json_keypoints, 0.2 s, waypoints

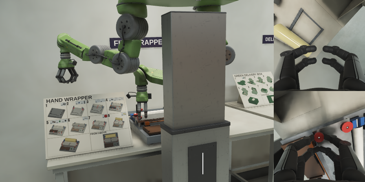R 267 102 112, 1 1 -100, 94 -35 1, 21, tips 18 -19 147, 18 18 147, -18 5 142, -18 -6 142. L 497 493 311, 0 0 -100, -57 82 0, 14, tips 18 15 131, 18 -15 131, -18 -15 130, -18 15 131. Base. Camera -934 522 462, 94 -31 -15, -32 -95 -4
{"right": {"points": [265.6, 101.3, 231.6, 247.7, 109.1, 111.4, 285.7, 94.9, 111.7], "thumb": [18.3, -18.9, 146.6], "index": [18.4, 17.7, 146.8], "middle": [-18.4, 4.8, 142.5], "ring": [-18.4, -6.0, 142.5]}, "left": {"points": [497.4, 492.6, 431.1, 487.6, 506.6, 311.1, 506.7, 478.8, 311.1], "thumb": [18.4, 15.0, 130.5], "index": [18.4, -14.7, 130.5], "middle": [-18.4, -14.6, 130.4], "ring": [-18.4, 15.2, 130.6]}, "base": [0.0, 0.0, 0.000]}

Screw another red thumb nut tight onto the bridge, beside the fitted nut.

{"right": {"points": [258.9, 106.4, 232.1, 251.7, 115.6, 112.0, 269.5, 97.5, 112.2], "thumb": [18.3, 5.1, 136.1], "index": [18.4, -15.3, 129.8], "middle": [-18.4, -13.7, 131.5], "ring": [-18.4, 12.5, 132.5]}, "left": {"points": [497.4, 492.7, 431.0, 487.6, 506.7, 311.1, 506.7, 479.0, 311.0], "thumb": [18.4, 15.3, 130.5], "index": [18.4, -14.5, 130.4], "middle": [-18.4, -14.7, 130.3], "ring": [-18.4, 15.3, 130.5]}, "base": [0.1, 0.0, 0.000]}
